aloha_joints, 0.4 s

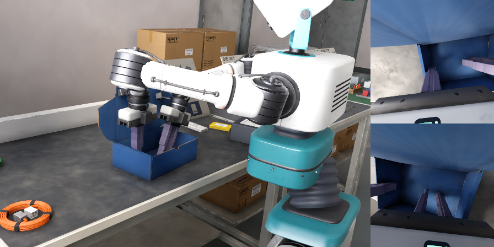R joints 86 21 -98 89 -87 60 -110, 473 32 820, 3 37 -93, -4 -93 -37, 25. L joints 102 36 -112 97 99 -74 55, 478 169 854, 1 -2 -100, -5 -100 2, 0. Torso joints 313. Base. Camera -281 1076 1350, 52 -80 -30, -83 -56 7
[1.785, 0.634, -1.947, 1.691, 1.723, -1.288, 0.954, 0.00, 1.495, 0.358, -1.716, 1.562, -1.525, 1.039, -1.925, 0.19, 0.313, 0.000, 0.000, 0.000]

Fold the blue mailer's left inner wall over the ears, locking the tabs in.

[1.771, 0.624, -1.994, 1.671, 1.709, -1.260, 0.947, 0.00, 1.474, 0.350, -1.730, 1.541, -1.528, 1.035, -1.936, 0.21, 0.311, 0.000, 0.000, 0.000]
